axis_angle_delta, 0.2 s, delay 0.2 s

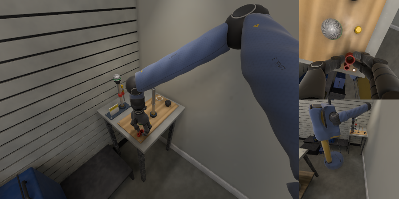R 584 161 801, -1 -3 -100, -26 -96 4, 20, tips 0 -22 176, 15 19 178, -15 22 178. Base. Head 11 40. Camera 140 15 1463, 75 15 -65, 20 -98 0

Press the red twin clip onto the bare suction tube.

position: -0.1 0.0 2.2; rotation: 0.51 0.36 -0.78 1.9; gripper: 0.5; thumb: 0.0 1.2 -0.5; index: 0.0 -1.0 -0.3; middle: 0.0 -1.0 -0.3
base: 0.0 0.0 0.0
